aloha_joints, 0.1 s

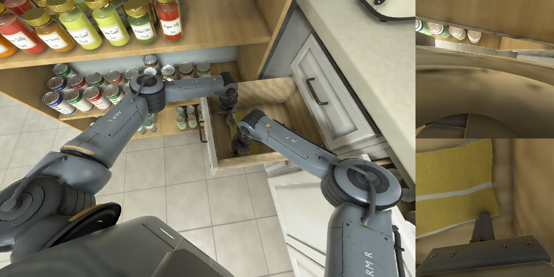R joints 85 2 -114 75 -68 6 35, 459 3 473, -9 -2 -100, -77 -63 8, 0. L joints 75 20 -93 62 -67 -19 167, 626 161 476, 23 4 -97, 60 -79 11, 2. Torso joints 316. Base. Head 31 69. Camera 207 29 1183, 31 19 -93, 52 -85 0
[1.303, 0.352, -1.627, 1.077, -1.161, -0.331, 2.908, 0.02, 1.482, 0.032, -1.988, 1.310, -1.186, 0.100, 0.615, 0.00, 0.316, 0.000, 0.000, 0.000, 0.548, 1.201]

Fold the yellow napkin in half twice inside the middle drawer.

[1.302, 0.352, -1.627, 1.077, -1.160, -0.332, 2.909, 0.05, 1.512, 0.063, -1.979, 1.300, -1.181, 0.119, 0.565, 0.43, 0.316, 0.000, 0.000, 0.000, 0.547, 1.201]
